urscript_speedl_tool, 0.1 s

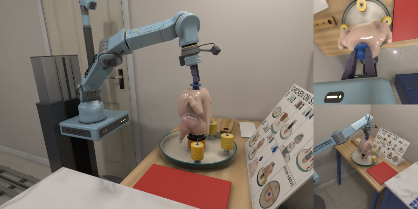R 139 103 715, 17 98 -7, -41 1 -91, 20. Base. Camera 401, -1 26 97, 100 5 0

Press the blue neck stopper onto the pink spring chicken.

speedl(in_tool([-0.007, 0.004, 0.037, 0.00, 0.00, 0.00]), a=5)
rq_move(254)
set_base([0.000, 0.000, 0.00])
